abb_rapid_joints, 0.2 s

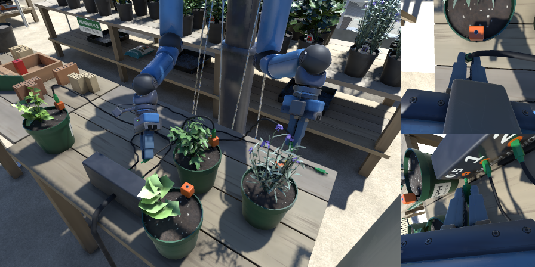R joints -24 11 84 15 -49 -141, 597 59 125, 58 46 -67, -13 -76 -64, 11. L joints 43 -9 130 14 -94 -49, 384 424 205, 48 11 -87, -13 -97 -20, 11. Torso joints 819. Base. Camera 946 491 669, -63 -42 -65, -56 83 0
T_ROB_R: MoveAbsJ [-23.8,10.8,84.2,14.6,-49.2,-140.6], vmax, fine, tool0;
T_ROB_R: g_MoveTo 10.7;
T_ROB_L: MoveAbsJ [42.9,-9.5,130.0,14.1,-94.1,-49.0], vmax, fine, tool0;
T_ROB_L: g_MoveTo 10.6;
Set_torso [819.0];
Set_base [0.0,0.0,0.0];

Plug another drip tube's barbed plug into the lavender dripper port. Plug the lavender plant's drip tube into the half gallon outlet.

T_ROB_R: MoveAbsJ [-24.8,17.6,67.9,21.1,-41.6,-151.1], vmax, fine, tool0;
T_ROB_R: g_MoveTo 0.0;
T_ROB_L: MoveAbsJ [43.8,-8.2,127.5,21.0,-91.1,-42.5], vmax, fine, tool0;
T_ROB_L: g_MoveTo 0.0;
